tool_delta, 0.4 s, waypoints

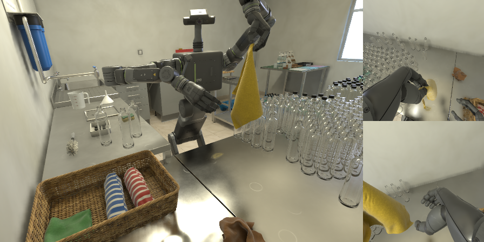R 128 232 764, 80 57 17, 20 2 -98, 47, tips 15 16 124, 21 77 125, 4 78 125, -13 78 121, -27 80 109. L 280 32 827, -45 86 -24, -87 -36 33, 0, tips 15 -48 121, 22 -55 126, 4 -53 124, -12 -49 122, -27 -51 109. Base. Camera 604, -2 38 93, 100 4 0

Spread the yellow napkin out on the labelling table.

R500500500t500500500i500500500m500500500r500500500l500500500 L510492500508512478501t503480490i497518492m500505497r500500500l500500500 B500500500
